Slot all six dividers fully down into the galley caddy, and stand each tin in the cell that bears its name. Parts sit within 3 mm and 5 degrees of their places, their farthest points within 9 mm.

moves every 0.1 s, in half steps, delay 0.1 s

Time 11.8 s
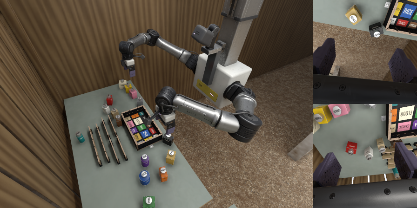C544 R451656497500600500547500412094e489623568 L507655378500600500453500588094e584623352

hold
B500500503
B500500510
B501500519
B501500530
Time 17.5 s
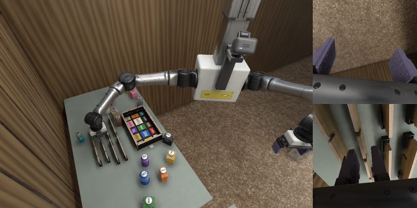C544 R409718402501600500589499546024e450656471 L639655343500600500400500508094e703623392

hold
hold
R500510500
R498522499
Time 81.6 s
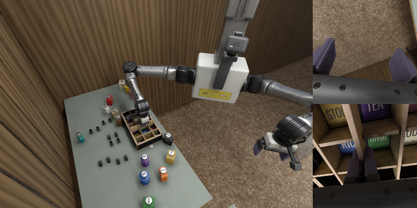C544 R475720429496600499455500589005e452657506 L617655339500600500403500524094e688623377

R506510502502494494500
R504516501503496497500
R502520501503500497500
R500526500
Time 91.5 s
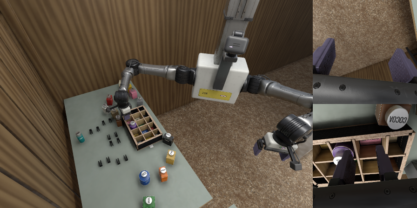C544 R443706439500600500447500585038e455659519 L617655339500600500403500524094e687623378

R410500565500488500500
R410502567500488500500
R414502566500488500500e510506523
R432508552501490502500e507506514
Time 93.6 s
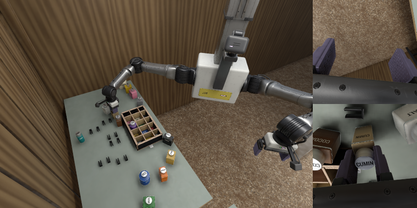C544 R419717462500600499437500578030e461662532 L617655339500600500403500524094e688623377

R502450501500504500500e501502502
R504420499500510500500e501502502
R512408495500514500500e500500500
R540422488500516500500e501500502
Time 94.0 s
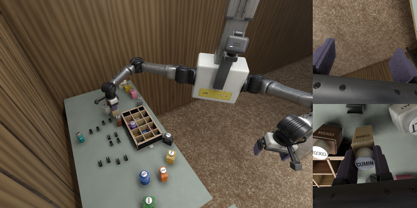C544 R420708462500600499440500580030e461663533 L617655339500600500403500524094e688623377

R572450480500514500500e504502507
R591480476500514500500e506504510
R589500478501514498500e504504507
R569512483501512498500
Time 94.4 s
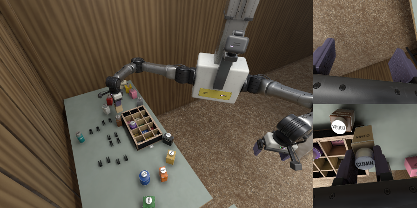C544 R432696459499600499449500586030e462663534 L617655339500600500403500524094e688623377

R544516489
R522512493
R507506498
R500500500500502500500
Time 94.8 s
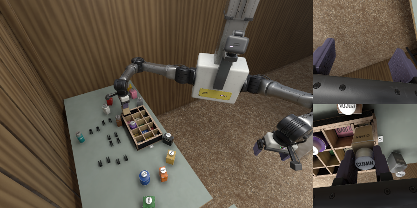C544 R443699456500600500453500588030e463663535 L617655339500600500403500524094e687623377

R498500499
hold
hold
hold
R502508501498498499500
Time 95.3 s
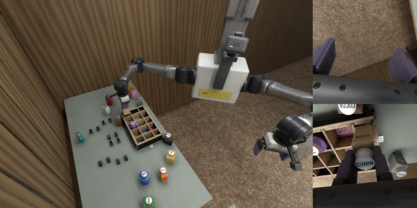C544 R443699456500600500454500589030e463663535 L617655339500600500403500524094e687623377

R502518499
R502528499
R501532498
R500536500
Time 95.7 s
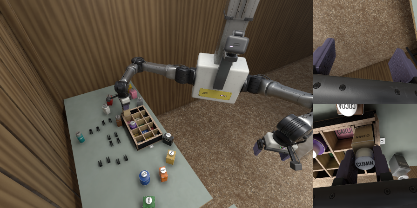C544 R443703456500600499453501588030e463663535 L617655339500600500403500524094e687623377

R500538500e501506498
R499542502e502510501
R500540500
R500530500
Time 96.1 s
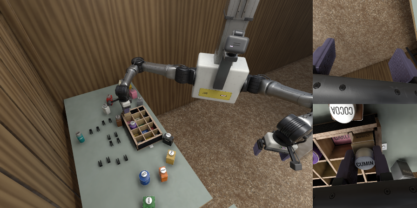C544 R443711456500600499453501588030e463664536 L617655339500600500403500524094e688623377

R500518500500500500510
R500508500500500500508
hold
R500502500
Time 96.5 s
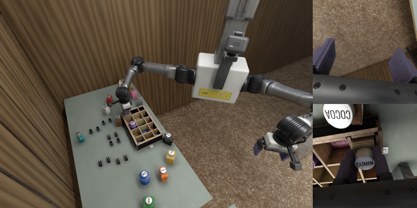C544 R443715456500600499453501588030e463664535 L617655339500600500403500524094e688623377

hold
R500502500
hold
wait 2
R499472502
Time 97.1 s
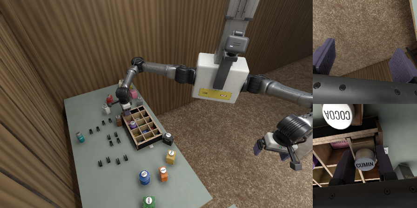C544 R443715456500600499453501588038e463664535 L617655339500600500403500524094e688623377

R492448506500504500500
R465452532500510500500
R437472560501516498500e520510532
R424490577502518499500e522514533
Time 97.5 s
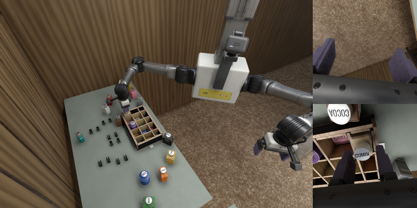C544 R440708458500600499456501590038e464663537 L617655338500600500403500524094e688623378

R421496579502518501510e520508528
R419500578501518502500e517502523
R417500578500518500500e514502518
R417500578500518500500e506502508
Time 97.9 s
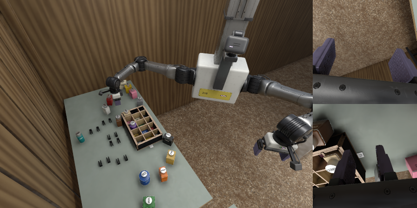C544 R426706472500600499467501594038e468665543 L617655339500600500403500524094e687623378

R417502578502518501500e500498500
R419502578501516502500e497496497
R422502575501516502500e494496492
R437508560501514502500
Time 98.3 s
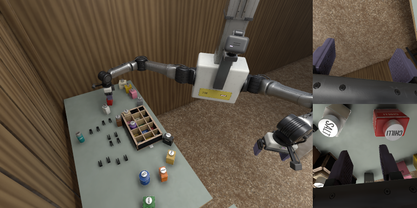C544 R407707491501600499481501598048e469665544 L617655339500600500403500524094e688623377

R456512540500510500500
R478512519500506500500
hold
hold
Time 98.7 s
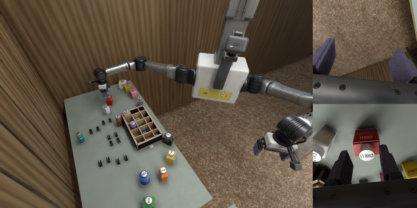C544 R397708500501600499488501599048e467665542 L617655339500600500403500524094e688623377

hold
hold
hold
R510510501500504500500
R520522501502508501500
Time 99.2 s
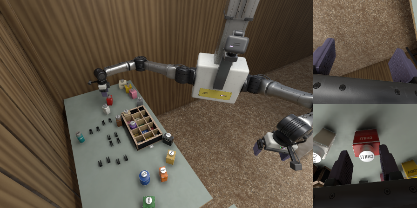C544 R397709500500600500489500599048e467665542 L617655339500600500403500524094e688623377

R524532502502510501500
R520536501500508500493
R512530501
R504520501500502500460
